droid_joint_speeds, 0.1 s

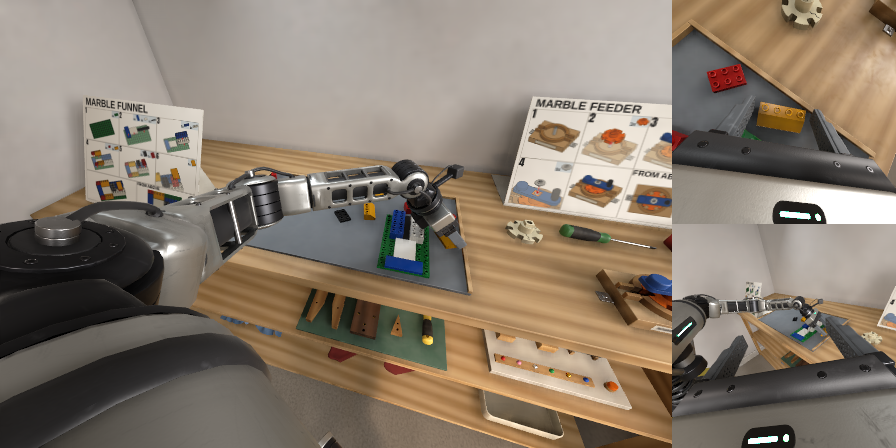R joints 26 41 18 116 -58 85 -32, 370 -212 1134, 18 98 -10, 98 -18 1, 110. L joints 60 38 -64 79 -111 49 -5, 622 158 836, 52 -41 -75, -62 -78 0, 78. Torso joints 355. Base. Head 43 40. Camera 102 58 1238, 56 52 -64, 68 -74 0

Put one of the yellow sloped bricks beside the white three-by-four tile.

[0.00, 0.00, 0.00, 0.00, 0.00, 0.00, 0.00, 0.00, 0.00, 0.00, 0.00, 0.00, 0.00, 0.00, 0.00, 0.52, 0.000, 0.000, 0.000, 0.00, 0.00, 0.00]
